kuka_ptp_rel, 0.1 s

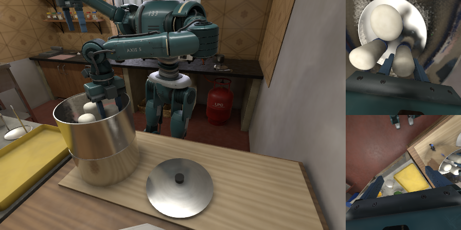R joints 125 30 -96 97 -58 98 -112, 405 -99 475, 0 0 -100, 0 100 0, 110. L joints 87 45 -91 92 88 -86 131, 501 229 232, 0 0 -100, -100 10 0, 48. Torso joints 495. Base. Camera 730 724 542, -62 -57 -53, -67 74 -2

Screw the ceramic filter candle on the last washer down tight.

R: PTP_REL {A1 -0.12, A2 0.05, A3 -0.07, A4 0.16, A5 -0.11, A6 -0.16, A7 0.04}
L: PTP_REL {A1 -0.07, A2 -0.02, A3 -0.16, A4 -0.06, A5 -0.01, A6 0.21, A7 -12.86}
L: GRIP(38.0)
SET_torso({t1 1.4})
